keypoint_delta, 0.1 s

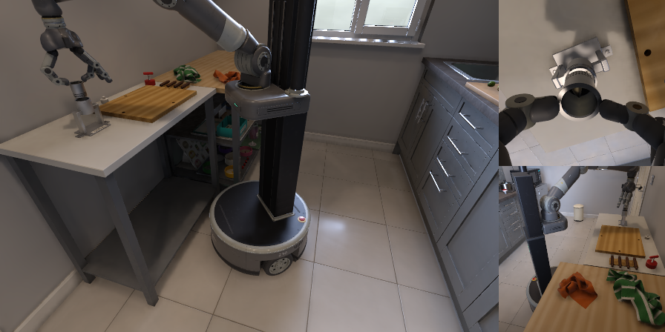R -623 268 928, 0 100 0, 66 0 75, 40, tips 0 -35 158, 30 99 175, 0 28 160, -30 100 175. Base. Camera 1315, 1 56 83, 100 -1 0

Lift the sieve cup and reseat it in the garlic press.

R501506499509499511489500489t500505498i500500500m500492496r500500500 B500500500
